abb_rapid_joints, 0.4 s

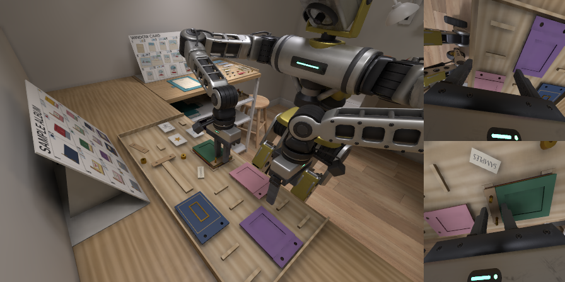R joints 97 24 -109 106 -89 71 -102, 394 -52 41, 1 3 -100, 4 -100 -3, 29. L joints 103 47 -113 122 -89 74 -15, 364 168 62, 0 0 -100, 100 4 0, 90. Torso joints 356. Base. Camera 726 324 472, -49 -64 -59, -80 60 2
T_ROB_R: MoveAbsJ [96.8,24.0,-109.4,106.0,-88.7,70.6,-101.8], vmax, fine, tool0;
T_ROB_R: g_MoveTo 29.3;
T_ROB_L: MoveAbsJ [102.9,46.9,-112.9,121.6,-89.3,73.9,-15.2], vmax, fine, tool0;
T_ROB_L: g_MoveTo 90.0;
Set_torso [355.8];
Set_base [0.0,0.0,0.0];

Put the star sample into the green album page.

T_ROB_R: MoveAbsJ [100.6,27.4,-107.7,106.6,-84.3,75.2,-95.5], vmax, fine, tool0;
T_ROB_R: g_MoveTo 58.3;
Set_base [-0.1,0.0,0.0];
